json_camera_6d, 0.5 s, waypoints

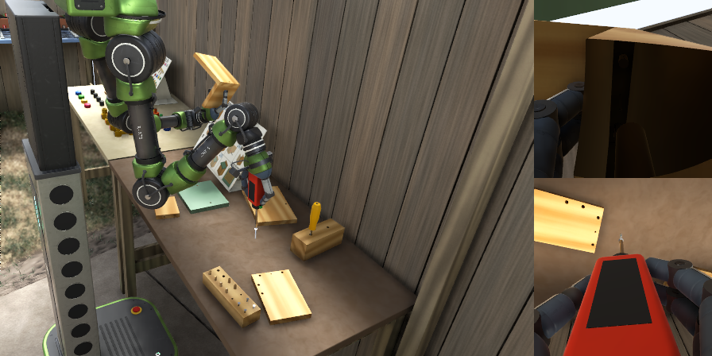R -28 50 1215, -3 78 63, -63 -51 59, 35, tips 0 -27 144, 12 25 145, -12 25 146. L -181 -361 1777, 55 -67 -49, 59 73 -33, 11, tips 0 12 144, 12 -16 146, -12 -16 146. Base. Camera 1781, 11 -87 -48
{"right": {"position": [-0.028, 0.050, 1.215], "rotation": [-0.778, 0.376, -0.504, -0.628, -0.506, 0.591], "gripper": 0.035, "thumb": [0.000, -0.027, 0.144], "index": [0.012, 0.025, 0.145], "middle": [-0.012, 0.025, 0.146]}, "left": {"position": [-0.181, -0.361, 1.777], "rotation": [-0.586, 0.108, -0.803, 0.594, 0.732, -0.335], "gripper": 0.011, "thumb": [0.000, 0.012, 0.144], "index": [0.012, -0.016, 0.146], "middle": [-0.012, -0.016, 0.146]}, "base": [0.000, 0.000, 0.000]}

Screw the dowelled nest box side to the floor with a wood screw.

{"right": {"position": [0.011, -0.059, 1.306], "rotation": [-0.466, 0.647, -0.603, -0.885, -0.339, 0.320], "gripper": 0.020, "thumb": [0.000, 0.015, 0.121], "index": [0.012, -0.007, 0.132], "middle": [-0.012, -0.009, 0.131]}, "left": {"position": [-0.181, -0.362, 1.777], "rotation": [-0.586, 0.108, -0.803, 0.593, 0.733, -0.335], "gripper": 0.000, "thumb": [0.000, -0.024, 0.117], "index": [0.012, 0.017, 0.128], "middle": [-0.012, 0.017, 0.128]}, "base": [0.000, 0.000, 0.000]}
